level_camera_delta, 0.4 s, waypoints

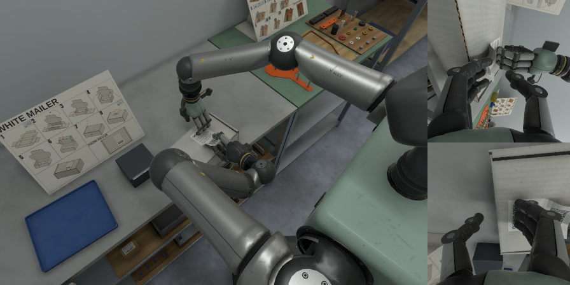R -89 863 666, 0 100 0, 76 0 -65, 57, tips 0 -37 145, 23 36 147, 0 37 147, -23 37 147. L 2 835 563, -59 35 73, -28 -93 23, 36, tips 0 21 145, 23 -20 147, 0 -32 147, -23 -25 147. Base. Camera 961, -1 83 56, 100 2 0

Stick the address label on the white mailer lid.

R500513500502500502499t500500500i500504501m500499501r500499500 L509497492500500499493t500500500i500500500m500507500r500505500 B500500500
